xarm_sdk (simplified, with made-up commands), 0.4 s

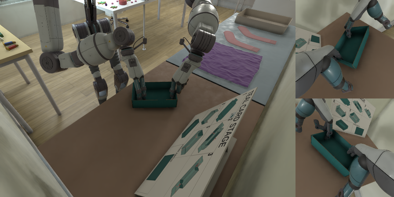R 578 -43 33, -2 6 -100, 95 -32 -4, 119, tips 22 -33 141, 30 148 141, 6 149 143. L 716 121 38, -8 16 -98, -27 95 17, 62, tips 21 -3 153, 21 -117 154, 9 -54 93. Base. Camera 1136 -378 596, -57 41 -71, 57 82 2
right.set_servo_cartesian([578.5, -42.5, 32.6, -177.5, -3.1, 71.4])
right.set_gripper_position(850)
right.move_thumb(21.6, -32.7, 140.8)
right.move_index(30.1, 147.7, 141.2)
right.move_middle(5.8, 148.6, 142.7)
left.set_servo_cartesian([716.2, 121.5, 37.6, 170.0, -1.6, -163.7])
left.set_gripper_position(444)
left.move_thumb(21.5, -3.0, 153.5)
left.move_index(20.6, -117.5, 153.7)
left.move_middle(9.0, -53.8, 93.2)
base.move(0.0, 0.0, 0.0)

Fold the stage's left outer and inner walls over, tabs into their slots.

right.set_servo_cartesian([578.8, -42.5, 32.1, -177.5, -3.1, 71.4])
right.move_thumb(21.6, -32.4, 140.2)
right.move_index(30.2, 147.9, 141.9)
right.move_middle(5.8, 148.5, 142.8)
left.set_servo_cartesian([715.2, 124.1, 32.2, 166.4, 0.1, -164.1])
left.set_gripper_position(415)
left.move_thumb(21.4, 6.7, 153.5)
left.move_index(16.9, -83.5, 156.8)
left.move_middle(7.3, -61.7, 100.6)
